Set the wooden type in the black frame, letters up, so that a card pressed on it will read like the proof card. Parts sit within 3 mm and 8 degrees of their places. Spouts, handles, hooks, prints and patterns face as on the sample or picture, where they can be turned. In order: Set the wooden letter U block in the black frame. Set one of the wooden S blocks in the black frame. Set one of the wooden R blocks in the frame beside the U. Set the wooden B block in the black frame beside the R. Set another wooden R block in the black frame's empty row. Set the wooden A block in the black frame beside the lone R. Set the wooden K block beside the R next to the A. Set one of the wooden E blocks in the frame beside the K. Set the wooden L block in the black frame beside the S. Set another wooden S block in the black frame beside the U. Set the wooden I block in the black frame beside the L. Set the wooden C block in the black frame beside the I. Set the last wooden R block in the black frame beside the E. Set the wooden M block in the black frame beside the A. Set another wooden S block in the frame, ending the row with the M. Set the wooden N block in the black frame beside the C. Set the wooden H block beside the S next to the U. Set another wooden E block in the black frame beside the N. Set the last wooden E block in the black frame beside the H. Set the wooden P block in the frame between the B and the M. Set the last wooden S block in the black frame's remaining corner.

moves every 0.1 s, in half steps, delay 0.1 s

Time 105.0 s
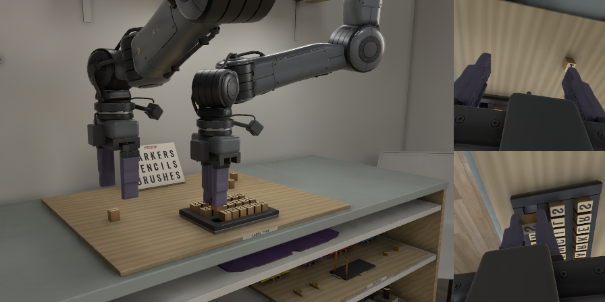C510 R495558438500600500439500579019e571482476 L451550431500600500440500580094e500472360

hold
hold
R498498502
hold
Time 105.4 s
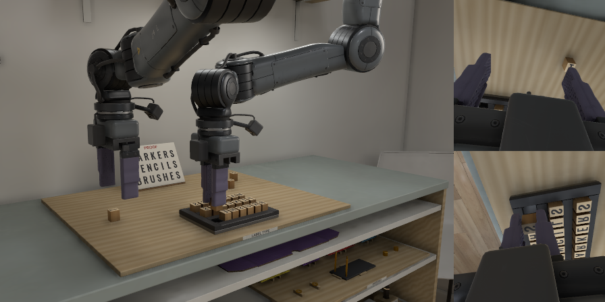C510 R495558438500600500439500579019e571482476 L451550431500600500439500580094e500472360

R500500500
hold
hold
R500514500
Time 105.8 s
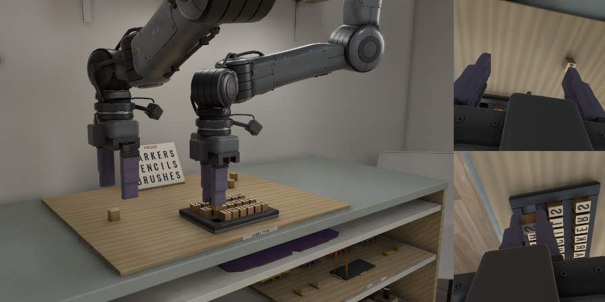C510 R495558439500600500439500579019e570482476 L451550431500600500439500580094e500472360

R502528500
R502532502
R500530500
R500522500
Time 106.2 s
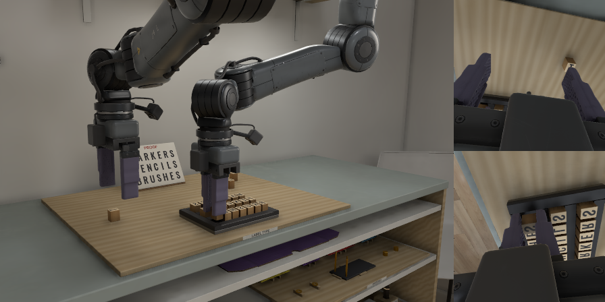C510 R495564439500600500439500579019e568482479 L451550431500600500439500580094e500472360

R500514500500500500510
hold
hold
hold
